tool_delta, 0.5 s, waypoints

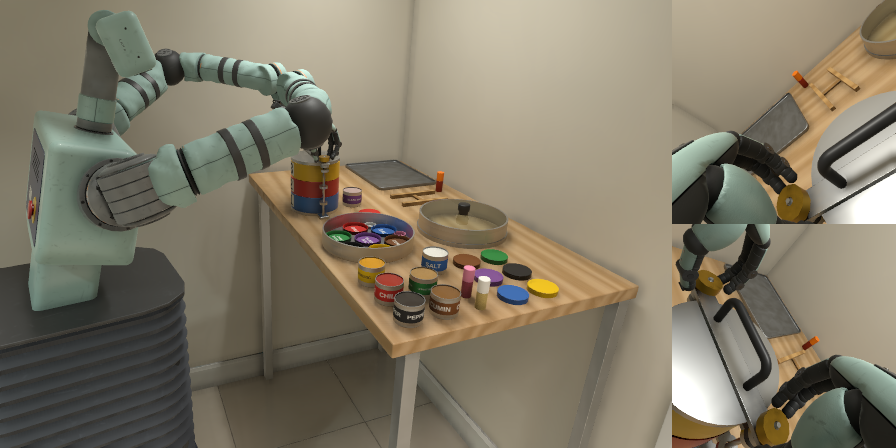R -21 335 1253, 2 100 -1, 73 -1 68, 34, tips 13 16 105, 20 62 105, 5 62 105. L -71 336 1400, 2 100 -1, -84 1 -55, 34, tips 13 -16 104, 21 -62 105, 5 -63 105. Base. Camera 503, 1 38 92, 100 -3 0

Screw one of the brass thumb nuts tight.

R499500502499501432501t500500500i500500500m500500500 L500499501501499433499t500500500i500500500m500500500 B500500500
